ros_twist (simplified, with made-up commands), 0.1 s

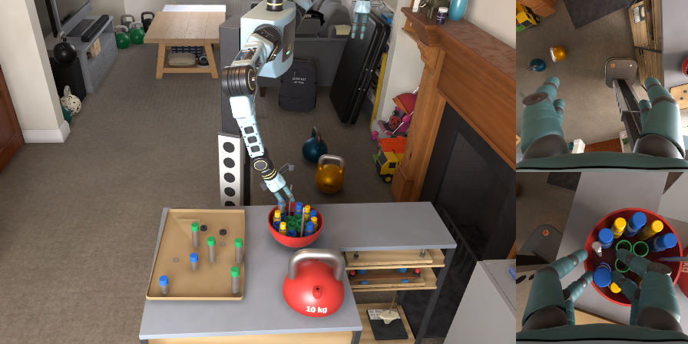R 229 -405 150, 39 29 -88, 60 -80 0, 38, tips 19 -27 131, 19 27 131, -19 20 132, -19 -19 132. L 367 271 606, 0 0 -100, 0 -100 0, 112, tips 19 66 131, 19 -66 131, -19 -66 131, -19 66 131. Base. Camera 504 -1710 1158, -24 80 -56, 96 30 2

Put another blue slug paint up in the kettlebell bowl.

right_twist: {linear: {x: 0.004, y: -0.002, z: -0.011}, angular: {x: 0.00, y: 0.00, z: 0.00}}
right_gripper: {position: 0.038}
right_thumb: {thumb_x: 0.000, thumb_y: 0.000, thumb_z: 0.000}
right_index: {index_x: 0.000, index_y: 0.000, index_z: 0.000}
right_middle: {middle_x: 0.000, middle_y: 0.000, middle_z: 0.000}
right_ring: {ring_x: 0.000, ring_y: 0.000, ring_z: 0.000}
left_twist: {linear: {x: 0.000, y: 0.000, z: 0.000}, angular: {x: 0.00, y: 0.00, z: 0.00}}
left_gripper: {position: 0.112}
left_thumb: {thumb_x: 0.000, thumb_y: 0.000, thumb_z: 0.000}
left_index: {index_x: 0.000, index_y: 0.000, index_z: 0.000}
left_middle: {middle_x: 0.000, middle_y: 0.000, middle_z: 0.000}
left_ring: {ring_x: 0.000, ring_y: 0.000, ring_z: 0.000}
cmd_vel: {linear: {x: 0.000, y: 0.000}, angular: {z: 0.00}}
